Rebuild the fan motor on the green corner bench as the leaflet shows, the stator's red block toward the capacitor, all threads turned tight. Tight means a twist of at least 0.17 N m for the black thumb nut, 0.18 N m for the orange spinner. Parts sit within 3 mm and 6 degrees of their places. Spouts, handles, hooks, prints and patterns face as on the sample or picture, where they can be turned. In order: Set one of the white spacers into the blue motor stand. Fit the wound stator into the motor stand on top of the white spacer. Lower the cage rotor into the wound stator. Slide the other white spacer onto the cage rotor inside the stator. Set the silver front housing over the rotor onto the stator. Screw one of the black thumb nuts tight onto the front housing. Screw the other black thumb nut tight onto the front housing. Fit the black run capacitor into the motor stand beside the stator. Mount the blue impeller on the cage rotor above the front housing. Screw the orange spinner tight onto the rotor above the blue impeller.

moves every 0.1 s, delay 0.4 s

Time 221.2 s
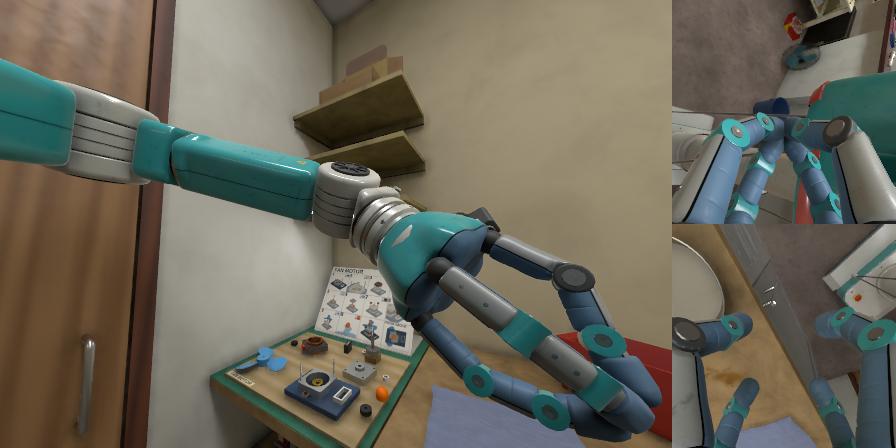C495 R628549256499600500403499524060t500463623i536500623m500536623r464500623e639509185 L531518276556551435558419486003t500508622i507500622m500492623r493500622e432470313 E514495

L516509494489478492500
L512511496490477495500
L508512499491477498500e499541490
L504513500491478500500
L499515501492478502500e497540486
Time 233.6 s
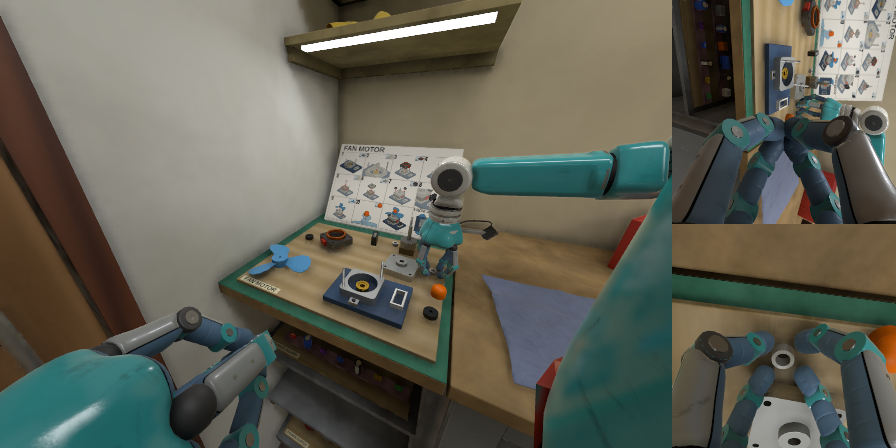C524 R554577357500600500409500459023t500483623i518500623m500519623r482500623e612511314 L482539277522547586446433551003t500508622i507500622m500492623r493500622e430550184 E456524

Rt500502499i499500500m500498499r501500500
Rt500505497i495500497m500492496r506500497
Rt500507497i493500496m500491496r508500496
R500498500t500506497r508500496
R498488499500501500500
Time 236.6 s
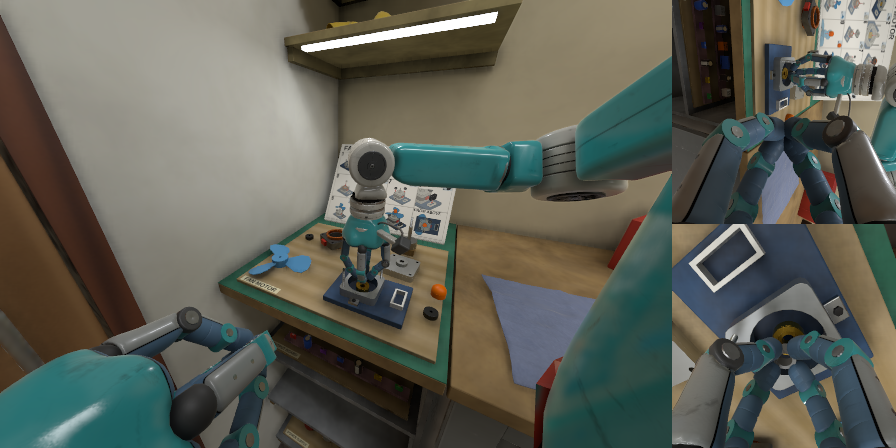C524 R512567340500600500404500529012t500489623i512500623m500514623r487500623e584514331 L482539277522547586446433551003t500508622i507500622m500492623r493500622e430550184 E456524

R500505498
R501503499
hold
Rt500504498i494501497r508501496
hold
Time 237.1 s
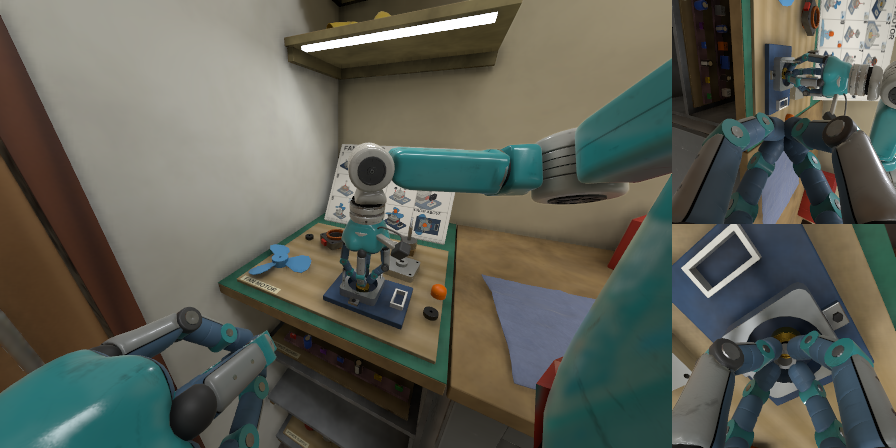C524 R512569339500600500404500529012t500489623i512500623m500514623r487500623e584515331 L482539277522547586446433551003t500508622i507500622m500492623r493500622e430550184 E456524

Rt500503499i495501498m500494498r506501497
Rt500501499i498500499m500498499r502500499
Rt500499500i501500500m500501500r499500500
Rt500498500i502500500m500502500r498500500
Rt500497500i503500500m500503500r497500500
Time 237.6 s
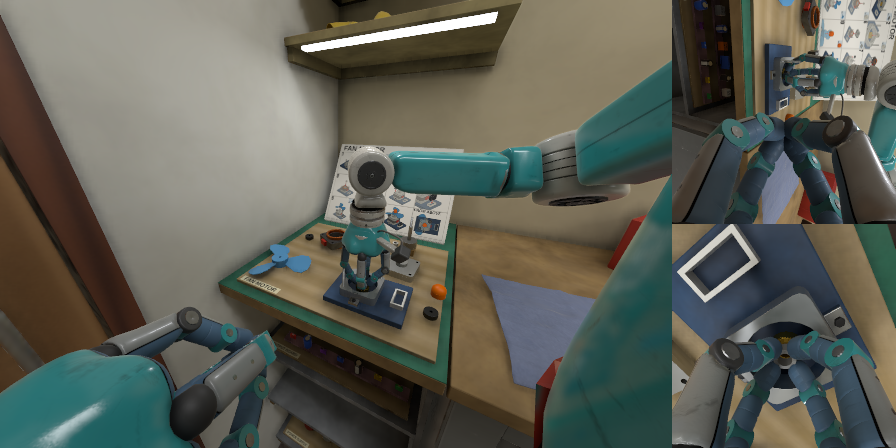C524 R512570339500600500404500529012t500489623i512500623m500514624r487500623e584515330 L482539277522547586446433551003t500508622i507500622m500492623r493500622e430550184 E456524

Rt500496500i504500500m500504500r496500500
Rt500496500r497500500
Ri502500500m500501500
hold
hold
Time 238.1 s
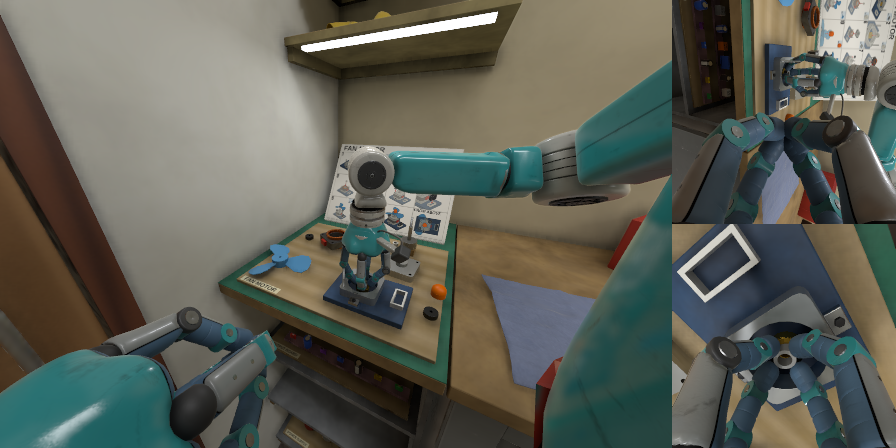C524 R512570339500600500404500529017t500486624i514500623m500516624r485500623e584515330 L482539277522547586446433551003t500508622i507500622m500492623r493500622e430550184 E456524

R500495500t500497500i504500500m500502500r497500500
R500491500t500488500i512500500m500511500r488500500
R500484500t500480500i520500500m500519499r480500500
R500478501t500475499i526500500m500526499r474500500
R497473510500498500500t500474500i527500500m500528500r473500500
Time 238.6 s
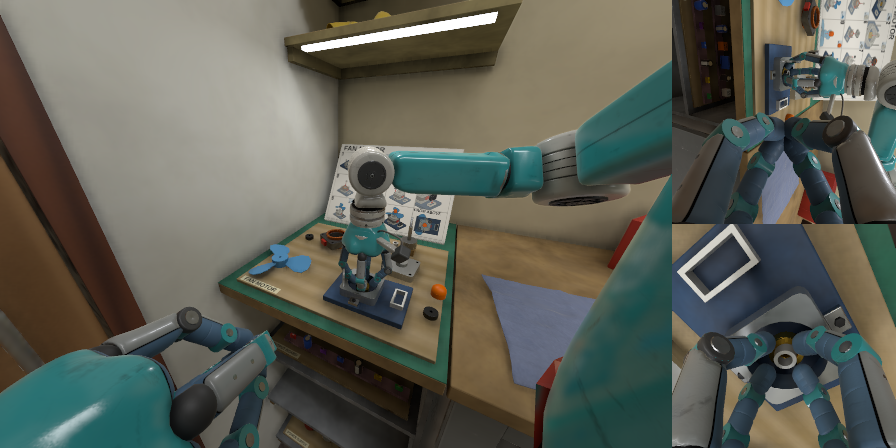C524 R512570339500600500404500529023t500482624i517500623m500518624r482500623e584515330 L482539277522547586446433551003t500508622i507500622m500492623r493500622e430550184 E456524

R494472523500494500500m500520500
R491481537500487500500
R489491546500481500500t500497499
R488498550499478500500
R488501551500478500500
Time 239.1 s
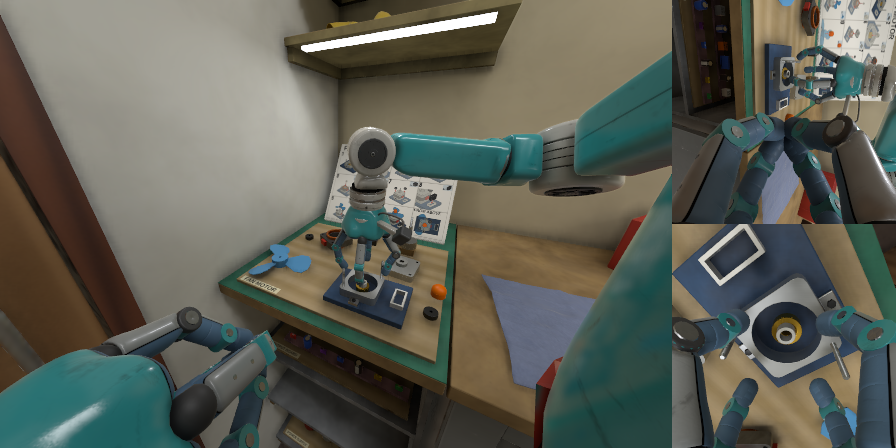C524 R511561341500600500404500528072t500457624i542500624m500542624r458500624e584511333 L482539277522547586446433551003t500508622i507500622m500492623r493500622e430550184 E456524

R488504551500477500500i501500500
R488506550500477500500
R488509548500477500500
R489510545501478500500
R492510534501481500500
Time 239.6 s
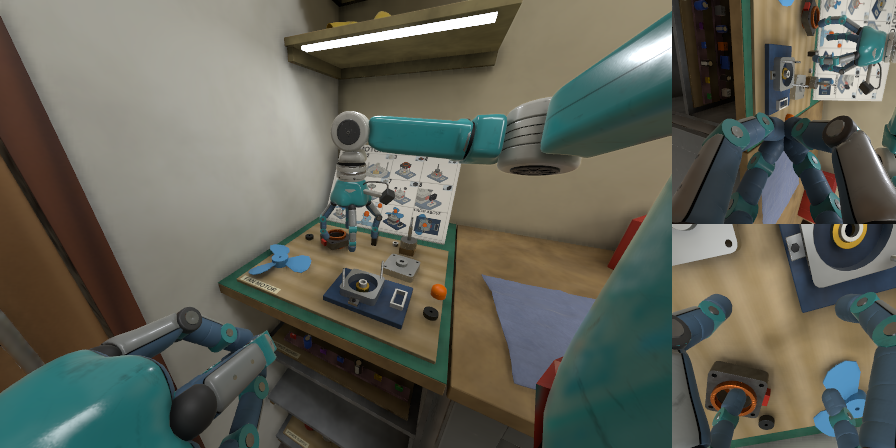C524 R505557365500600500400500495093t500447623i553500623m500553624r447500624e574505339 L482539277522547586446433551003t500508622i507500622m500492623r493500622e430550184 E456524

R495509523501485500500
R498505511500492500500
R500501503
R501499500
R501499499501500500500
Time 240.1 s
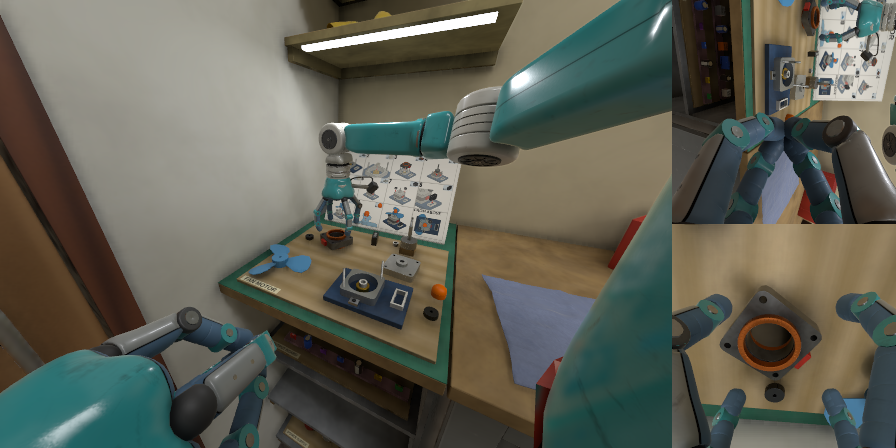C524 R499561388500600500409500459093t500447623i553500623m500553624r447500624e555502342 L482539277522547586446433551003t500508622i507500622m500492623r493500622e430550184 E456524

hold
hold
R499503499
R497509497
R497516497
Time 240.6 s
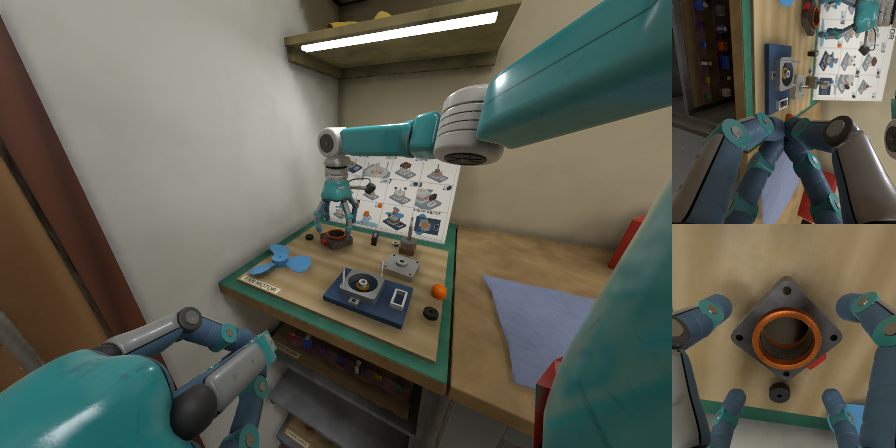C524 R498564392500600500413500450093t500447623i553500623m500553624r447500624e551502342 L482539277522547586446433551003t500508622i507500622m500492623r493500622e430550184 E456524

R498519498
R500517499
R500512499
R501505499
hold
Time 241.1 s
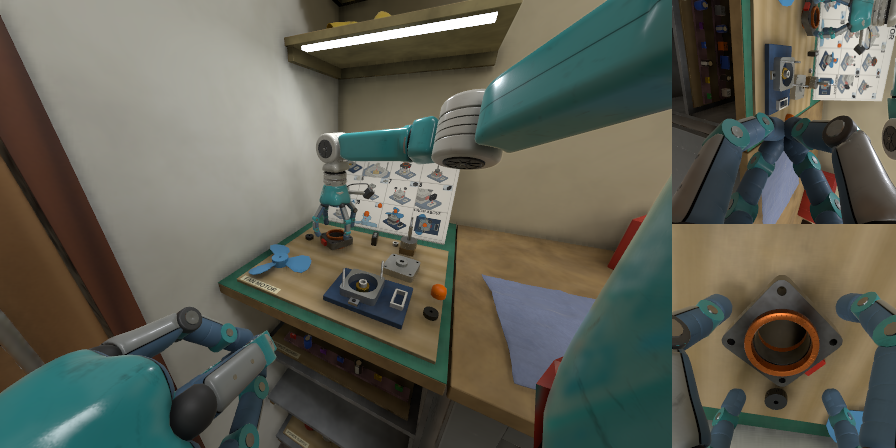C524 R497567391500600500413500450093t500447623i553500623m500553624r447500624e549504341 L482539277522547586446433551003t500508622i507500622m500492623r493500622e430550184 E456524

hold
hold
Rt500505501i495500500m500496500r504500500
hold
Rt500505500
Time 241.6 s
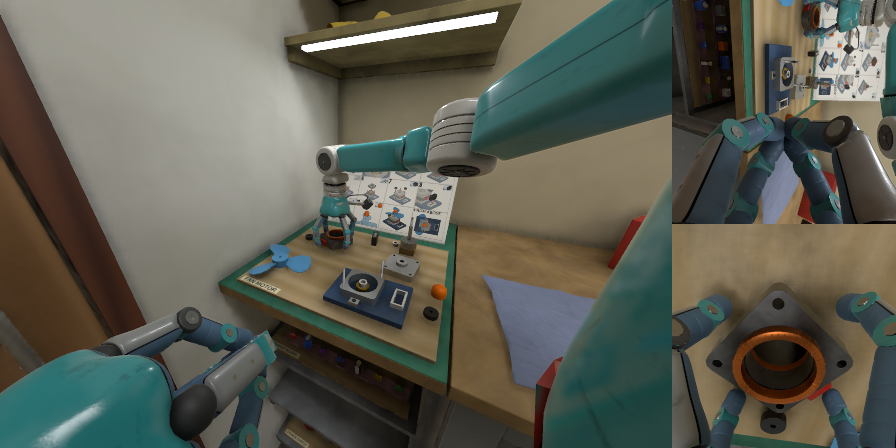C524 R497574391500600500413500450093t500447623i553500623m500553624r447500624e548506340 L482539277522547586446433551003t500508622i507500622m500492623r493500622e430550184 E456524

Ri495500500m500496500r504500500
Ri495500500m500496500r504500500
Rt500496500i495500500m500496500r504500500
Ri495500500m500495500r505500500
Ri495500500m500495500r505500500
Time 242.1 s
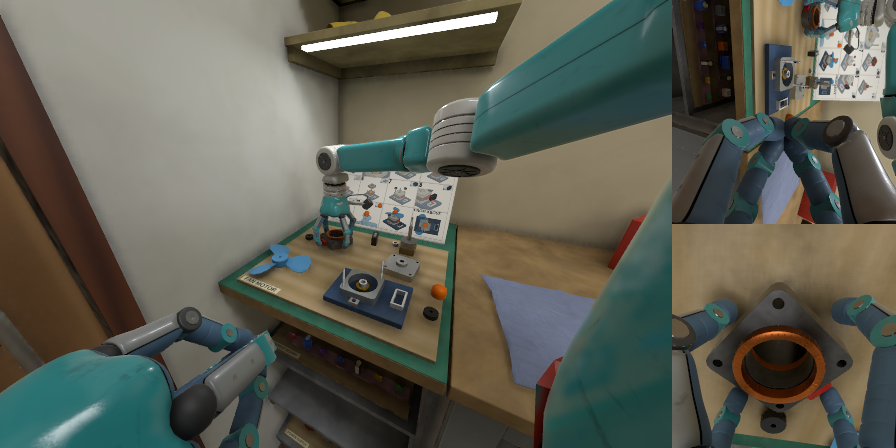C524 R497574391500600500413500450086t500451624i550500623m500550623r450500623e548506340 L482539277522547586446433551003t500508622i507500622m500492623r493500622e430550184 E456524

Ri495500500m500500499r505500500
Ri495500500m500501500r505500500
Ri499500500r501500500
Rt500508499i491500498m500490499r509500498
Rt500517498i479500495m500477496r521500495
